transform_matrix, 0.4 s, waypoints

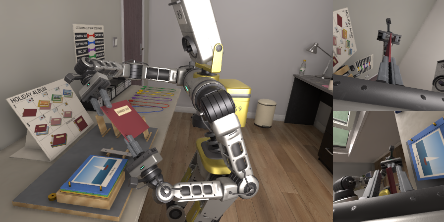R 420 140 279, -46 69 -56, 68 -13 -72, 35. L 331 189 186, 56 -54 63, -68 12 72, 4. Base. Camera 262 888 545, -7 -94 -34, -100 6 4
right matrix: 0.569 0.684 -0.457 0.420 0.709 -0.126 0.693 0.140 0.416 -0.719 -0.557 0.279; gripper: 0.035
left matrix: 0.468 -0.685 0.558 0.331 0.830 0.124 -0.544 0.189 0.303 0.718 0.627 0.186; gripper: 0.004
base: 0.000 0.000 0.000

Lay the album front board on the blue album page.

right matrix: 0.562 0.696 -0.447 0.426 0.707 -0.124 0.696 0.129 0.428 -0.708 -0.562 0.287
left matrix: 0.470 -0.647 0.601 0.328 0.837 0.110 -0.536 0.201 0.281 0.755 0.592 0.175; gripper: 0.000
